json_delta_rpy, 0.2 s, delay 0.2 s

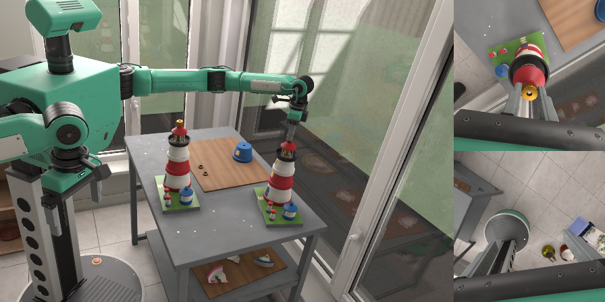R 413 -359 426, 0 0 -100, 0 -100 0, 110. L 721 469 333, 0 0 -100, -3 100 0, 26. Base. Camera 875 -804 945, -27 83 -50, 93 36 11

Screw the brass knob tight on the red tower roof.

{"left": {"rotation": {"roll": 0.0, "pitch": 0.0, "yaw": 5.7}, "grip": 0.33}}
